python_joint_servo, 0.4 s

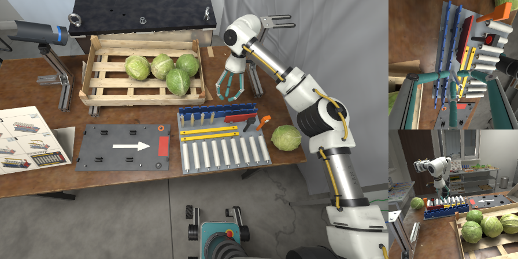R joints 101 1 -82 49 102 -107 -117, 675 36 169, -28 6 -96, -94 19 28, 22, tips 0 -17 199, 15 9 199, -15 9 199. Torso joints 254. Base. Camera 191 193 868, 41 -2 -91, 2 -100 3
arm.servo_j([1.769, 0.019, -1.428, 0.852, 1.784, -1.863, -2.050])
arm.gripper.move(0.022)
arm.move_thumb(0.000, -0.017, 0.199)
arm.move_index(0.015, 0.009, 0.199)
arm.move_middle(-0.015, 0.009, 0.199)
torso.move(0.254)
base.move(0.000, 0.000, 0.000)

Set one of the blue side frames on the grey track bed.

arm.servo_j([1.712, -0.029, -1.487, 0.920, 1.646, -1.750, -2.273])
arm.move_middle(-0.015, 0.008, 0.200)
